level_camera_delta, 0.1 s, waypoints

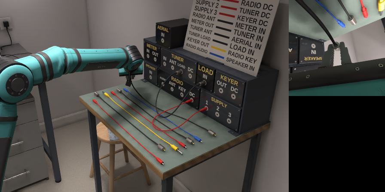R -75 592 1397, -7 70 71, -99 4 -14, 17. Camera 688, 0 45 89, 100 1 0

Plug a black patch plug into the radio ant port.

R500490460499526497484
